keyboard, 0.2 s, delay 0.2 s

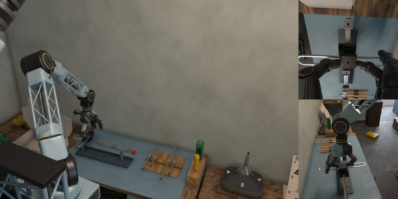R -360 1105 1610, 1 100 1, 36 -1 93, 41, tips 0 -34 159, 30 95 176, 0 30 161, -30 95 176. Camera 2048, 1 47 88, 100 -2 0

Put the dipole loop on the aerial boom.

> a1 f1 x15
